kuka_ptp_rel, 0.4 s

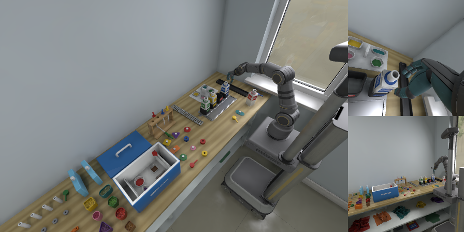R joints 4 21 -17 97 -1 25 18, 561 -168 179, 6 5 -100, 83 -55 2, 40, tips 13 13 104, 20 65 105, 5 65 105. Torso joints 581. Base. Camera 17 953 1059, 51 -44 -74, -71 -71 -6

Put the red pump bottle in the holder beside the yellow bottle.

PTP_REL {A1 15.85, A2 -13.19, A3 5.10, A4 16.10, A5 20.93, A6 -1.94, A7 -25.22}
GRIP(39.3)
